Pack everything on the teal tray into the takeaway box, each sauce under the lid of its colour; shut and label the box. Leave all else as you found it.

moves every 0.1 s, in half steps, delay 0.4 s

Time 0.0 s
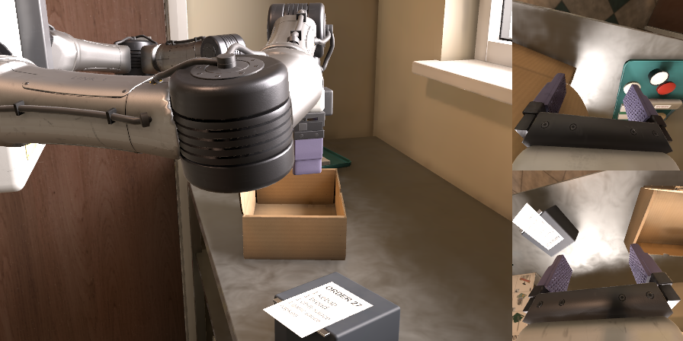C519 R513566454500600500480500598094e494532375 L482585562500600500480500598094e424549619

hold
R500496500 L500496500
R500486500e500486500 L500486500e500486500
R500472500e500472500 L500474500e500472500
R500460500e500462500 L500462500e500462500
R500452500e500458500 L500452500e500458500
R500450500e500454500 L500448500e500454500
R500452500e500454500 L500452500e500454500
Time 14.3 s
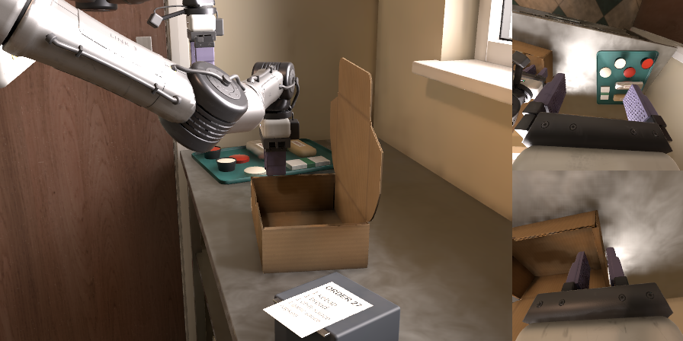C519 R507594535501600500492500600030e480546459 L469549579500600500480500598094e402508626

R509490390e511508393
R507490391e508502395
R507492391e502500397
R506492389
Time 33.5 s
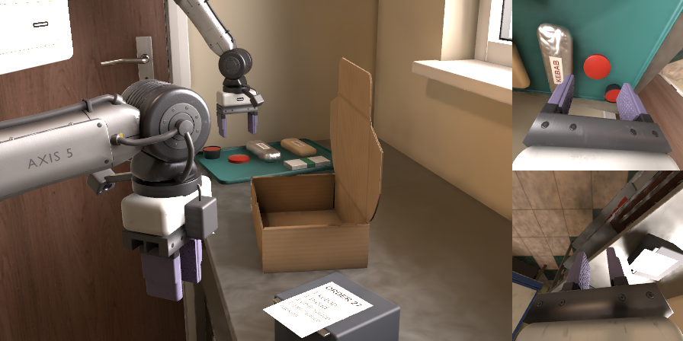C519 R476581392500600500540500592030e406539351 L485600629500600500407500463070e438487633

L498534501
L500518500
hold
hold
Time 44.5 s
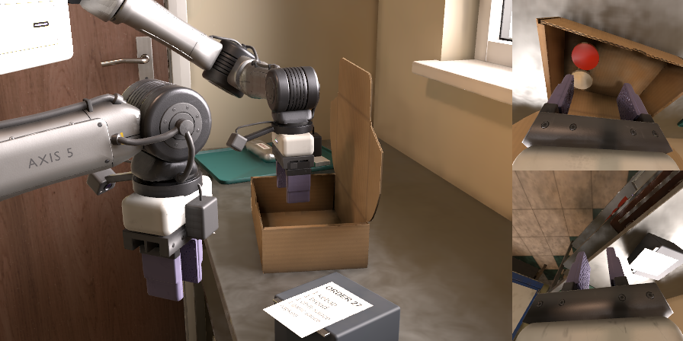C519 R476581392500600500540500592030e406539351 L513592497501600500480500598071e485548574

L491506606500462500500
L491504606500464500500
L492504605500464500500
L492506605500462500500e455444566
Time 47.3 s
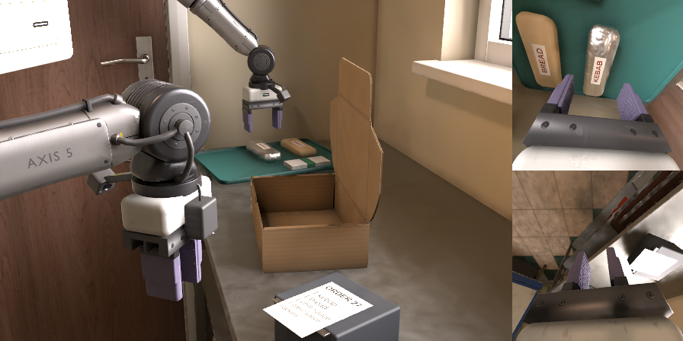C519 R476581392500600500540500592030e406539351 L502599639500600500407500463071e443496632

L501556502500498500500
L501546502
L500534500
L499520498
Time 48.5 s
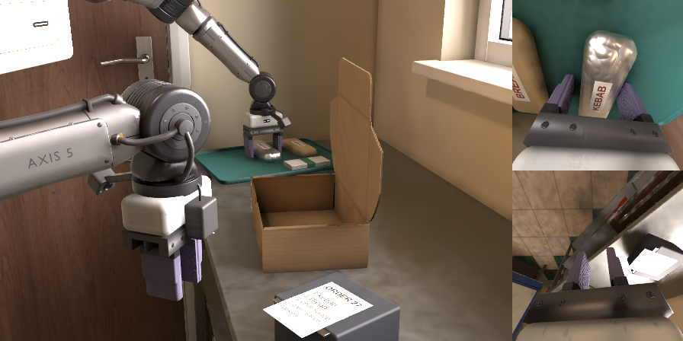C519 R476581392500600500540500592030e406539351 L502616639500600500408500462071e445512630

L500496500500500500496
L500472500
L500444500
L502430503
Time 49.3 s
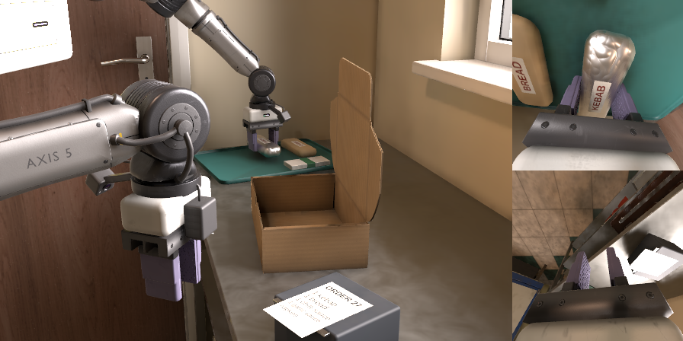C519 R476581392500600500540500592030e406539351 L502611639500600500408500462049e445507631

L500500500
hold
hold
L499498503
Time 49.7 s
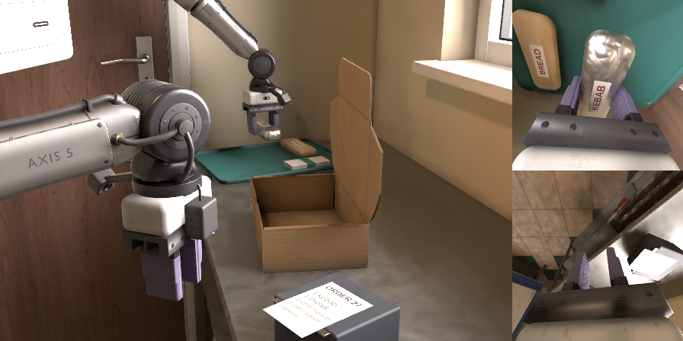C519 R476581392500600500540500592030e406539351 L502601639500600500408500462049e444499632

hold
hold
hold
L506494455499504498500
L510486408501506497500
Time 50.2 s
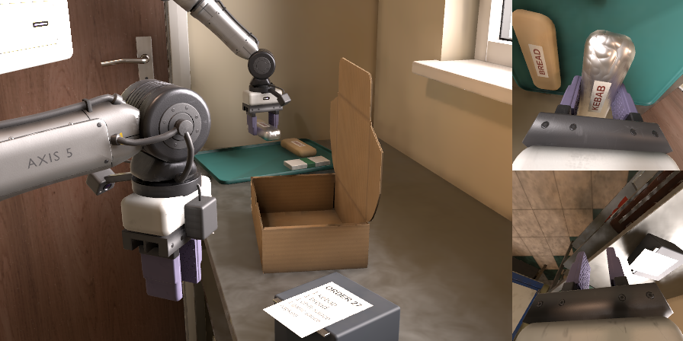C519 R476581392500600500540500592030e406539351 L502601639500600500408500462049e444499632

L511484389501508497500
L512484391501508497500
L511484393499508498500
L511484393499508498500
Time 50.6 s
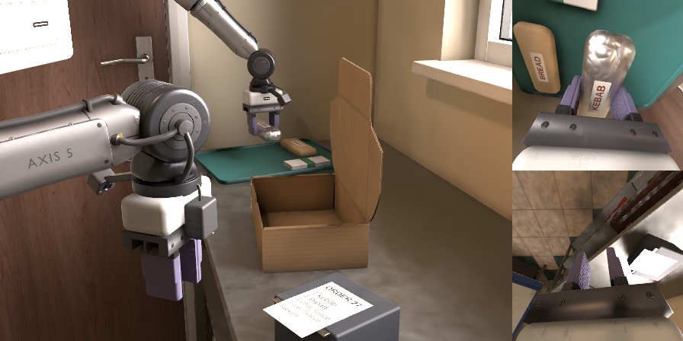C519 R476581393500600500540500592030e406539351 L503601633501600500407501464049e444498632

L511484393501508497500
L511484393500508496500
L511484393500508496500
L511486393501508497500
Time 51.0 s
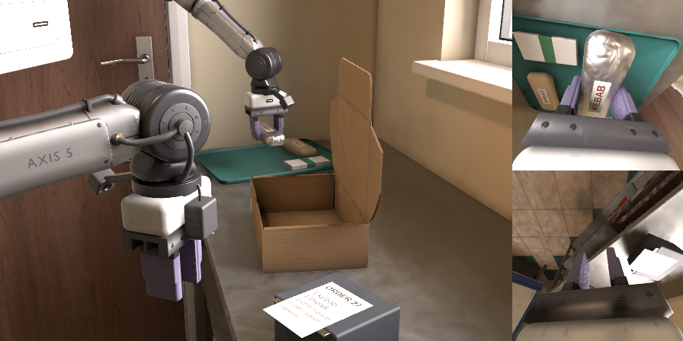C519 R476581392500600500540500592030e406539351 L505597609502600501405502469049e444499632

L516486393499508498500e533564473
L518488394499508498500e537564469
L524492395501508497500e543572458
L527496396501508497500
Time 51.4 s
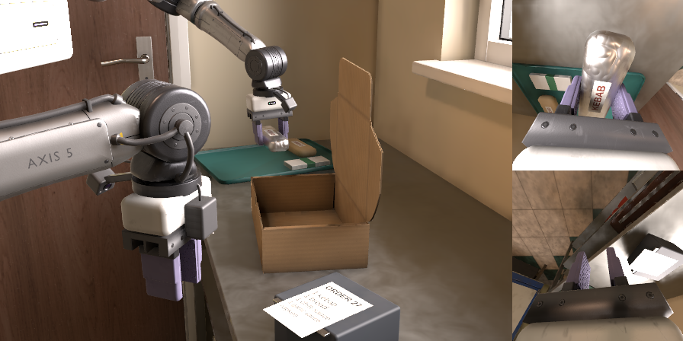C519 R476581392500600500540500592030e406539351 L507594585505600501403505475049e447508630

L531496396501506497500
L534498396501506497500
L537498397501508497500
L537498397499508498500
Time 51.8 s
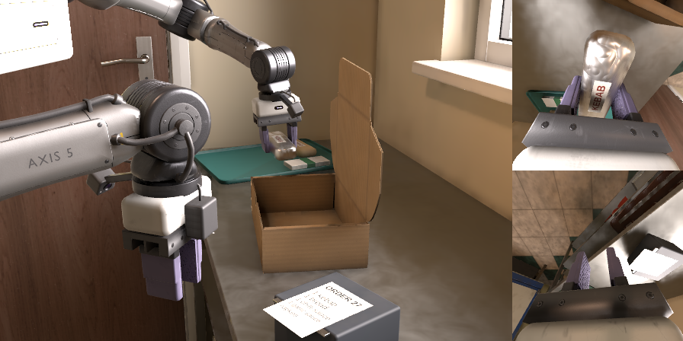C519 R476581393500600500540500592030e406539351 L511592562507600501402507481049e455523622

L537500397499506498500
L536504400501506497500e552532416
L531522414501506497500
L527542435501504497500
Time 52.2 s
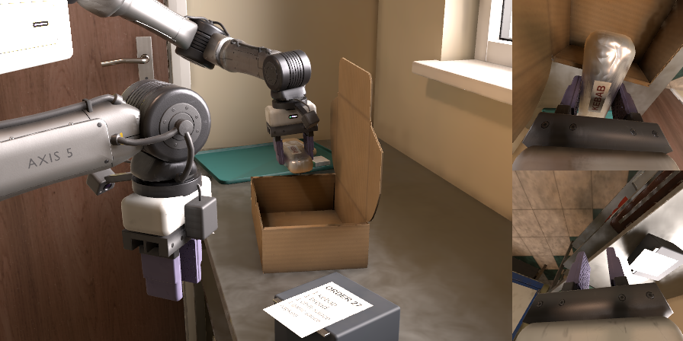C519 R476581392500600500540500592030e406539351 L518592539509600501401509486049e466539607

L516564465499502498500
L507574489499502498500
L504572502
L505562504
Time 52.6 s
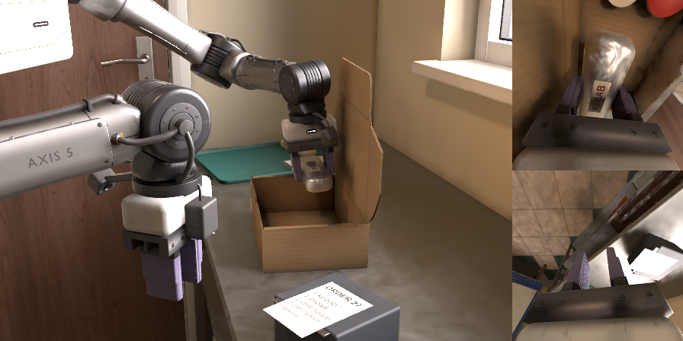C519 R476581392500600500540500592030e406539351 L526595518510599501401510491049e477547589

L504548502
L503534501
L501516502
hold
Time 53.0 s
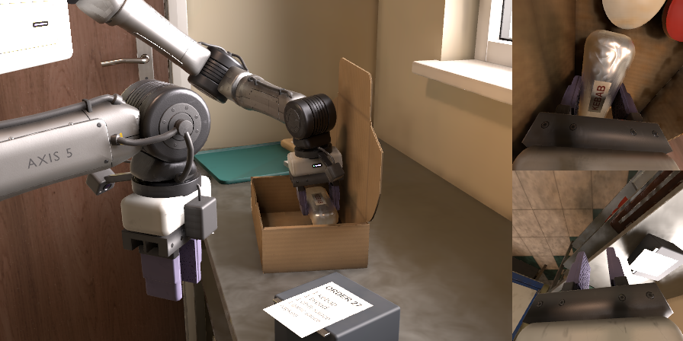C519 R476581392500600500540500592030e406539351 L528610515511599501401511492049e476553581

hold
L500502500500500500512
hold
hold
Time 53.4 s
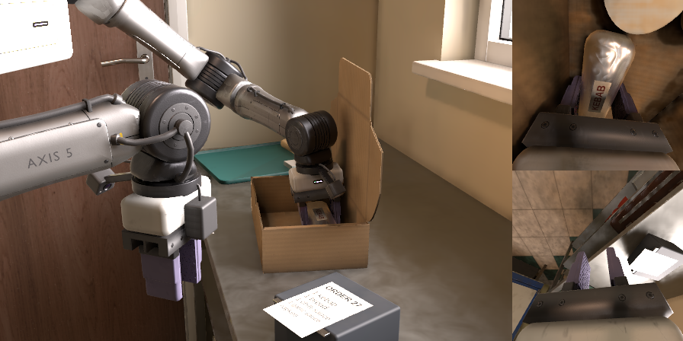C519 R476581392500600500540500592030e406539351 L528617516511599501401511492049e475556579

hold
hold
hold
L498482501e507488508
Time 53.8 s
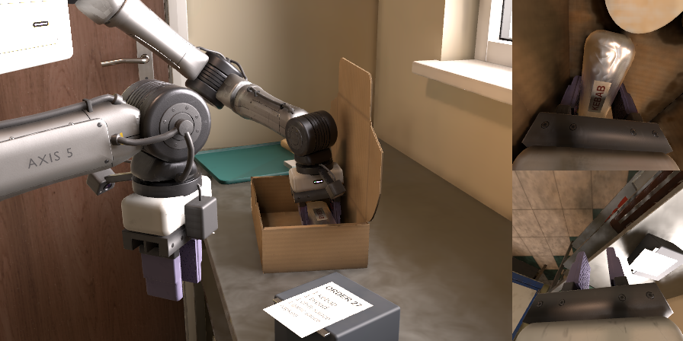C519 R476581392500600500540500592030e406539351 L528617516511599501401511492052e475556579

L496454500
L496424500
L494406501
L488410519501498502514
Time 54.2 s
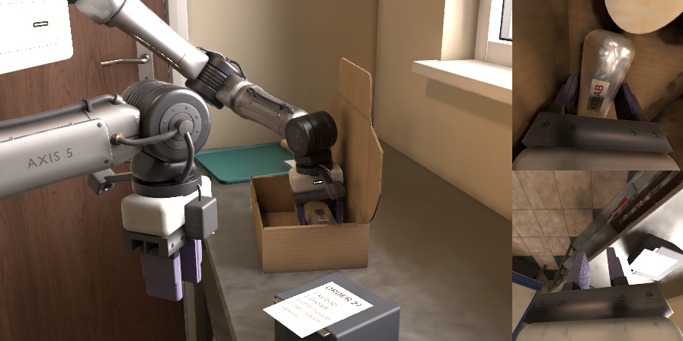C519 R476581392500600500540500592030e406539351 L528616516511599501401511492061e475556579

L478432550499496503500e491462556
L470460578499494503500e473462576
L466482595499492503500e459464585
L464496600500492504500e452460584
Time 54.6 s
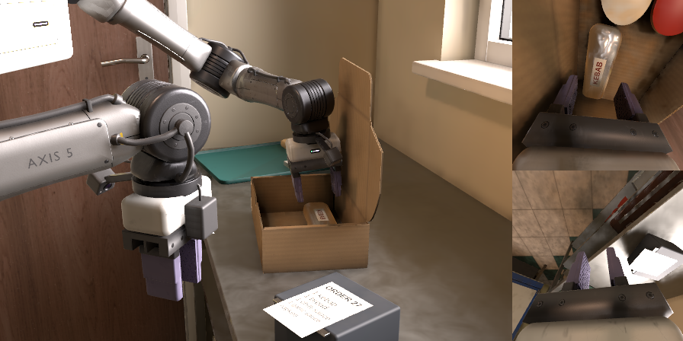C519 R476581392500600500540500592030e406539351 L527599516511599501401511492061e477551583

L464498600500492504500
L466498599498492504500
L466498599498492504500
L470500602500490504500
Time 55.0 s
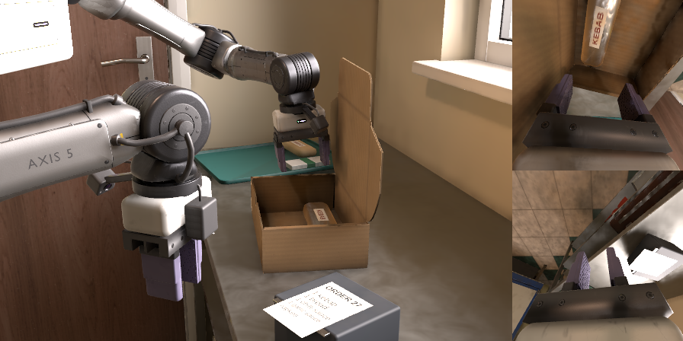C519 R476581393500600500540500592030e406539351 L520591534509600501401509487075e472543599

L476502605499490503500
L488504605499492503500
L498504606499494503500
L508508604499494503500
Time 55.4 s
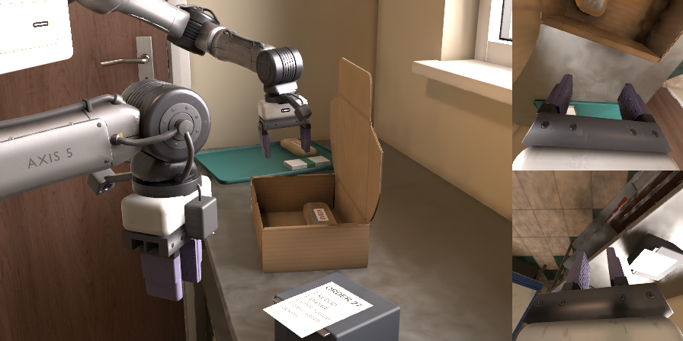C519 R476581392500600500540500592030e406539351 L513591556507600501402507480075e460532616

L516510602501494502500
L521510602501496502500
L522510603499496503500
L522512603499494503500
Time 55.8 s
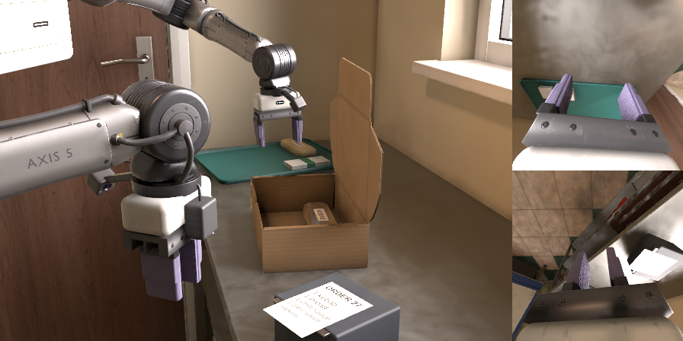C519 R476581392500600500540500592030e405539351 L511592579505600500403505475075e451517626

L522512603501494502500
L521510602501494502500
L521510602500494500500
L521512602500494500500
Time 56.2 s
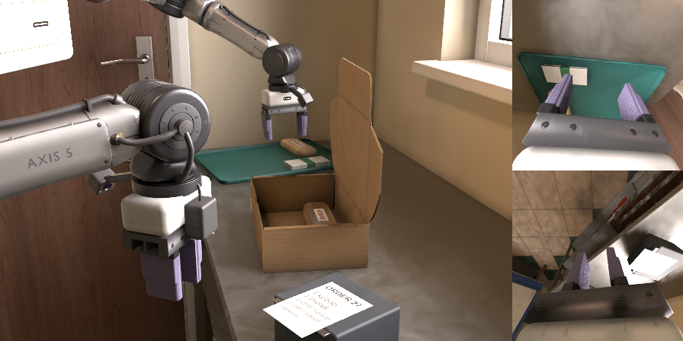C519 R476581392500600500540500592030e405539351 L516594602503600500404503471075e448510629

L521512602501494502500
L522512603501494502500
L523512602501496502500
L517510576501496502500
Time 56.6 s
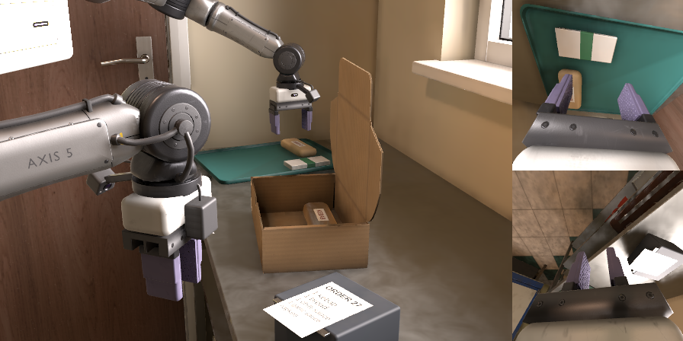C519 R476581392500600500540500592030e406539351 L521597625502600500406502466075e448510629

L508506533
L501502506
hold
hold
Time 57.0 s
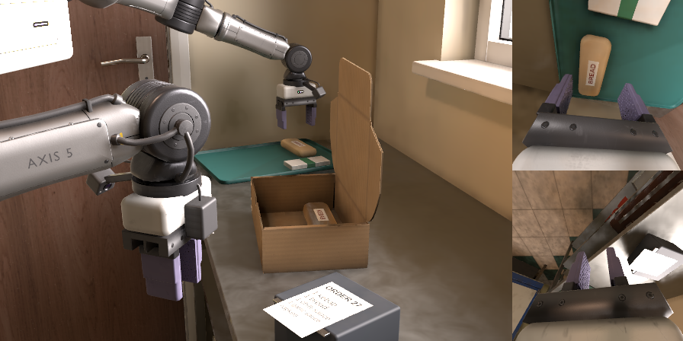C519 R476581392500600500540500592030e406539351 L525599647500600500407500463075e453520625

hold
hold
hold
L501500497
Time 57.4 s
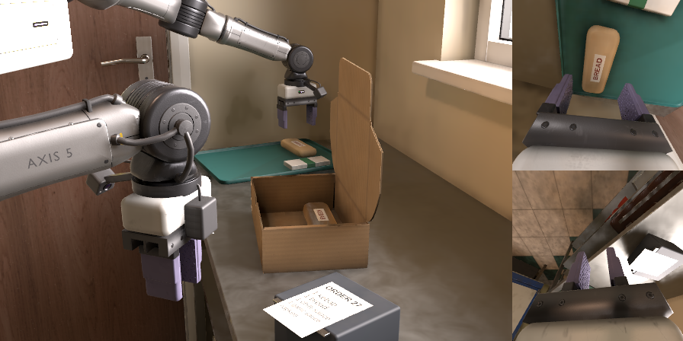C519 R476581392500600500540500592030e406539351 L526599649500600500407500462075e455522623

hold
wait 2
L501530502
L503558501e524536474
L502564496
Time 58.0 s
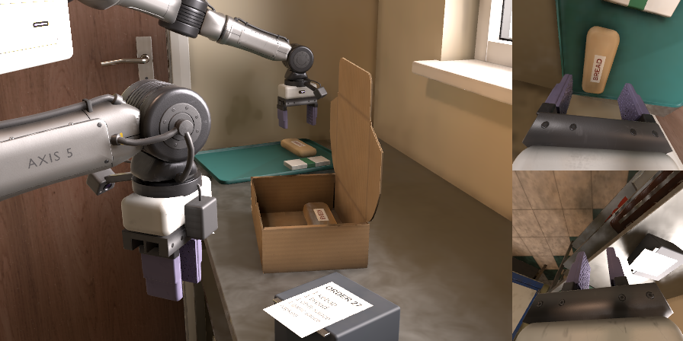C519 R476581392500600500540500592030e406539351 L526600649500600500407500462075e455522623

L502556499
L501548502
L501536502500500500500
L500518500
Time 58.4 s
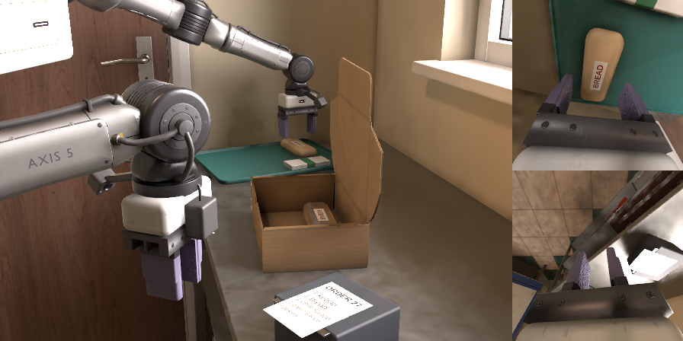C519 R476581392500600500540500592030e406539351 L526607649500600500407500462075e457526620

L500506500
hold
L500500500500500500477
hold
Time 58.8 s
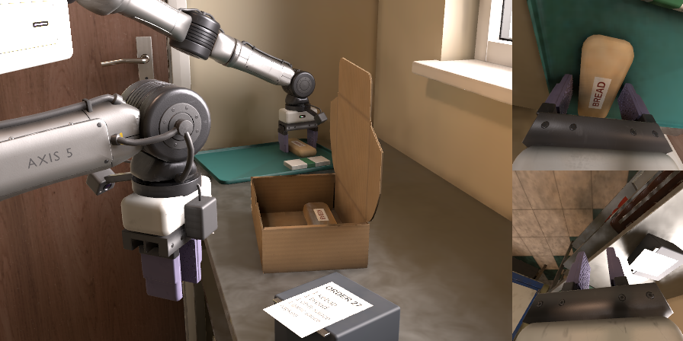C519 R476581392500600500540500592030e406539351 L526617649500600500407500462075e462534613

hold
hold
hold
hold
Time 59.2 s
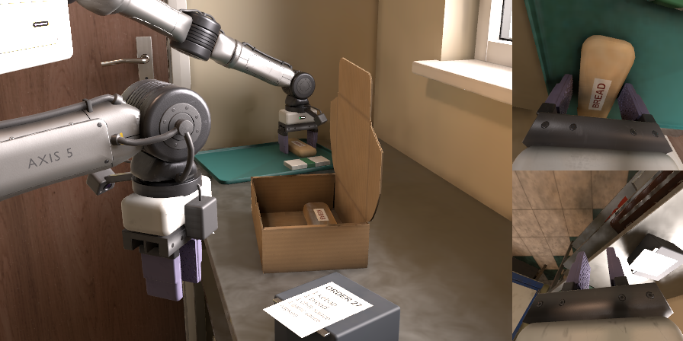C519 R476581392500600500540500592030e406539351 L526617649500600500407500462075e462534613

L500500500500500500496
hold
L500494500
L500470500
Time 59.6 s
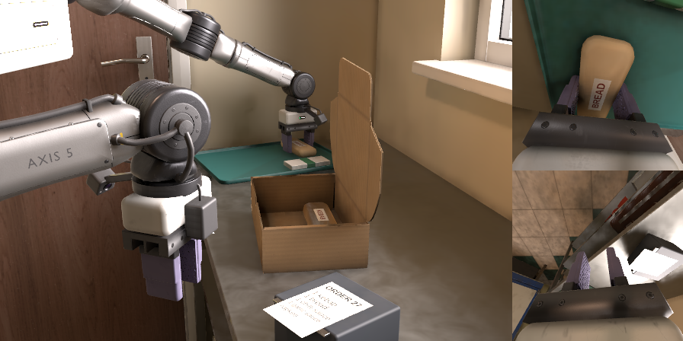C519 R476581392500600500540500592030e406539351 L526617649500600500407500462054e462534613

L501444502
L500432504
L501436502
L499462498
L499486498
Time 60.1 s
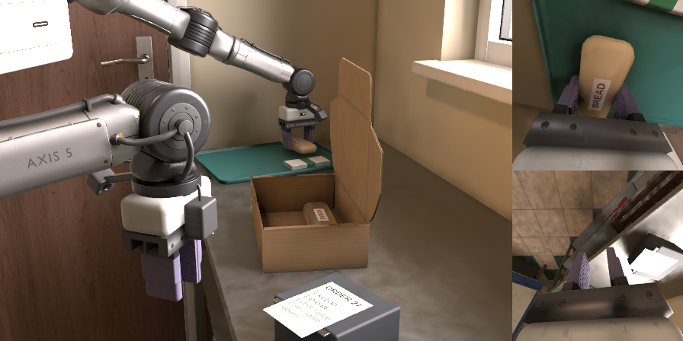C519 R476581392500600500540500592030e406539351 L526613649500600500407500462054e461532615

hold
hold
hold
hold
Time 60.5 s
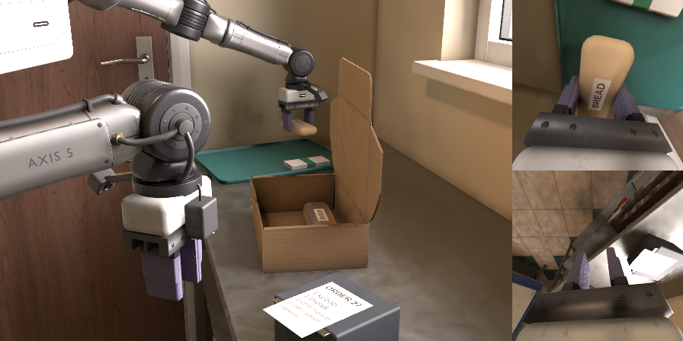C519 R476581393500600500540500592030e406539351 L526602649500600500407500462054e456524622

L492494456500504500500
L482490411501506502500
L474488394499506503500
L474486394497506502500
L476486393497508502500
L477486395499508503500
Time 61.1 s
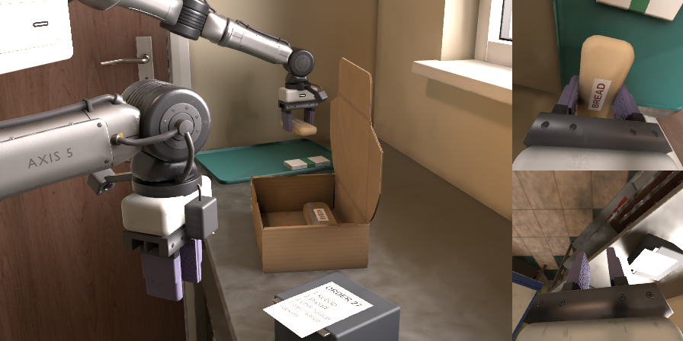C519 R476581392500600500540500592030e406539351 L526601645500600500407500463054e454522623

L474486394499506503500
L476486393498506501500
L477486395498506501500
L477486395499506503500
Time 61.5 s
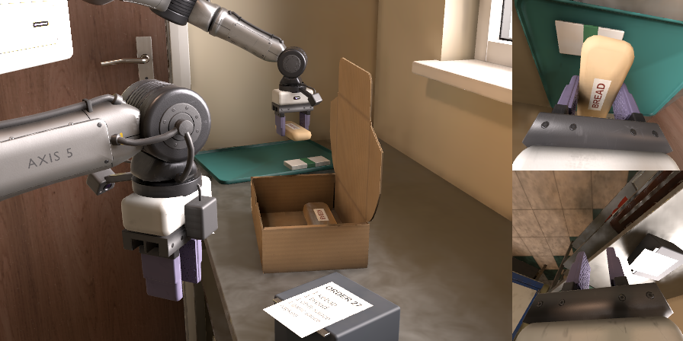C519 R476581392500600500540500592030e406539351 L520599622499600500405499468054e449513628

L477488395499508503500
L479488394498508501500e520524486
L482488395498506501500
L486490394499506503500
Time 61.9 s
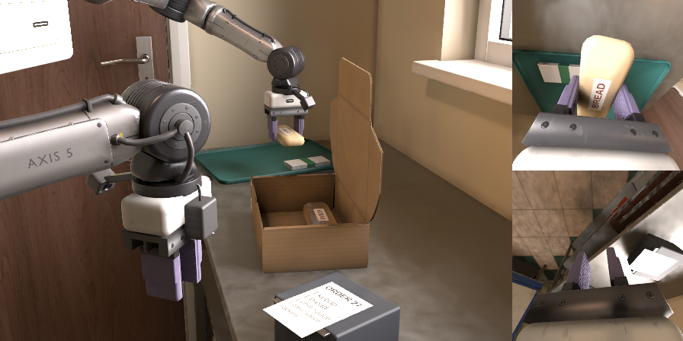C519 R476581392500600500540500592030e406539351 L515596599498600500404498473054e449512628

L492494393499506503500
L499494392499508503500
L503496391498508501500
L506498392498506501500
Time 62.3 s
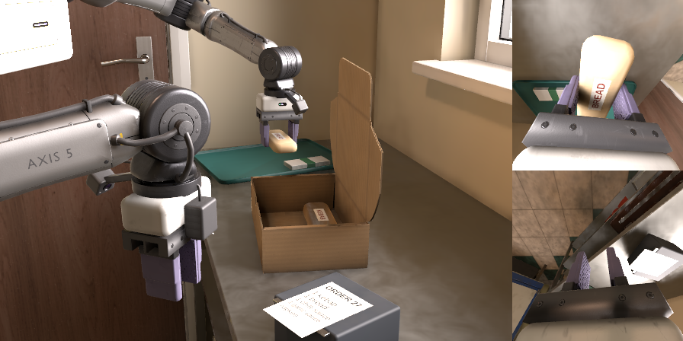C519 R476581392500600500540500592030e406539351 L510593576497600500403497478054e453518625

L507500394499506503500
L508500393499508503500
L508500393500508500500
L508504395500506500500e544538418
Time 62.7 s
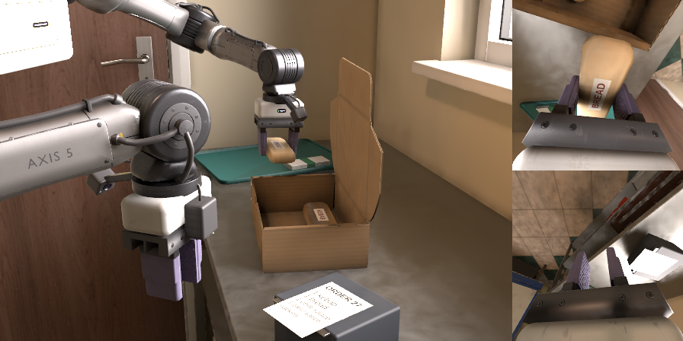C519 R476581392500600500540500592030e406539351 L509592552495600499402495483054e461532615

L505526411498506501500e533534427
L502548433
L497566464500502500500
L496574489
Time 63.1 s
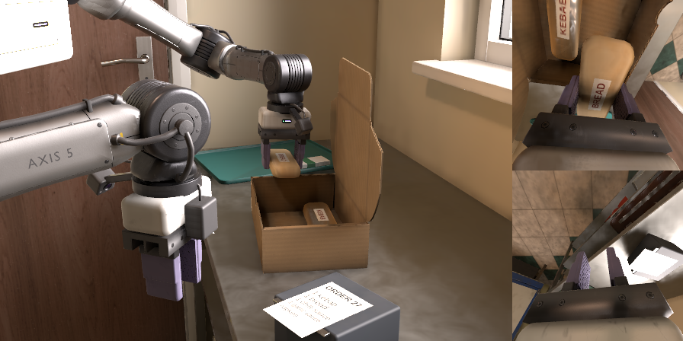C519 R476581392500600500540500592030e406539351 L510592528494600500401494488054e471544598

L496572500
L494562501
L496546500
L498532501
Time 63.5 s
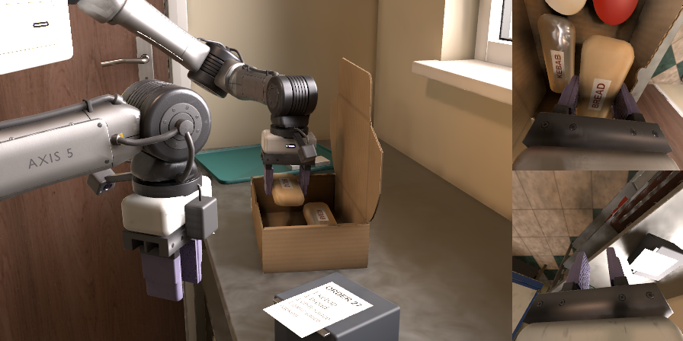C519 R476581392500600500540500592030e406539351 L511601513493600500401493492054e475552585

L500518500
hold
hold
hold
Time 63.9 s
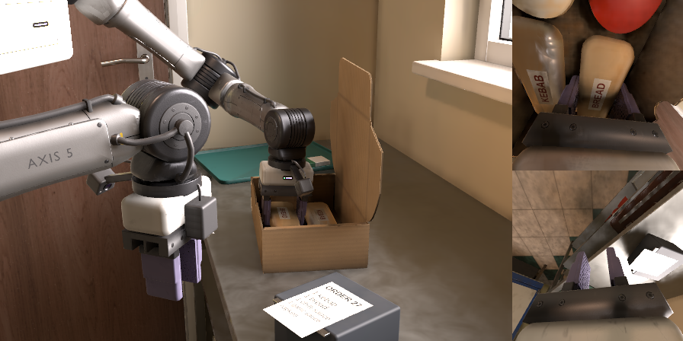C519 R476581392500600500540500592030e406539351 L510615513493600500401493492054e472557583

hold
L501500502500500500510
L500500500500500500508
hold
L500498500
L500494500
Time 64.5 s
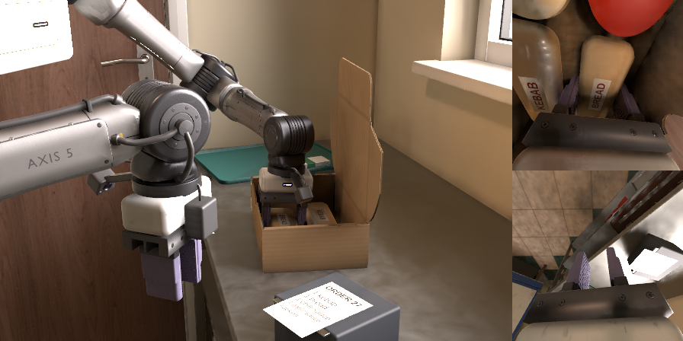C519 R476581392500600500540500592030e406539351 L510617513493600500401493492054e472558582

L503470501
L505444501e514476512
L507420500e521468516
L506408506e519466517
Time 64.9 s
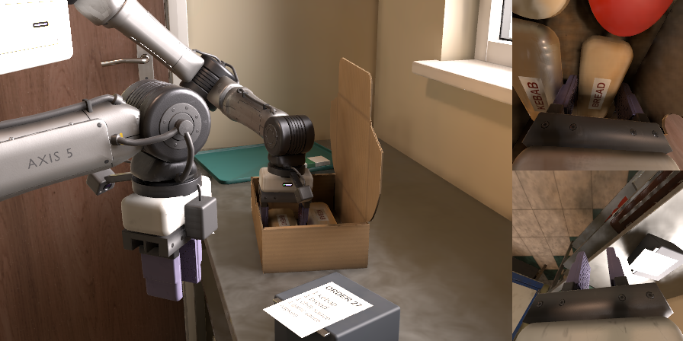C519 R476581392500600500540500592030e406539351 L510617513493600500401493492062e472558582

L504418526500508500500
L500438551500518500500
L496466579500526500500
L493488595500530500500
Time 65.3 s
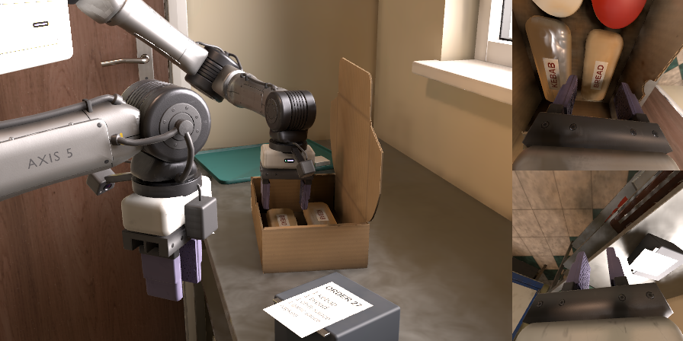C519 R476581392500600500540500592030e406539351 L511603513494600499401494492062e474553585

L492498600499534498500
L492498600499534498500
L491498603500534500500
L493498602499534498500
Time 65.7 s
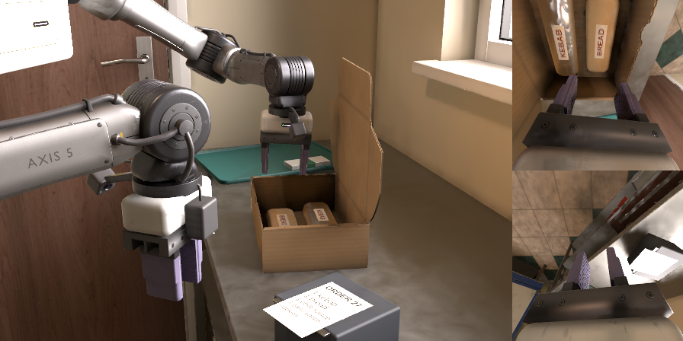C519 R476581392500600500540500592030e405539351 L511592526494600500400494507062e474545595

L497500602499534498500
L502502601499534498500
L510506599499534498500
L519508598499534498500
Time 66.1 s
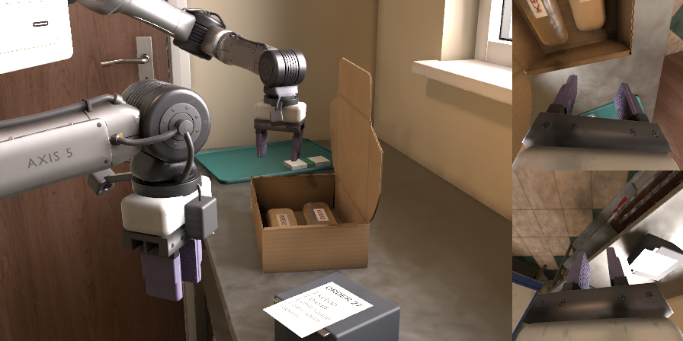C519 R476581392500600500540500592030e405539351 L509591549495600501406495533062e465534612

L529512597500534500500
L536514592499536498500
L540516590499536498500
L541516592499534498500
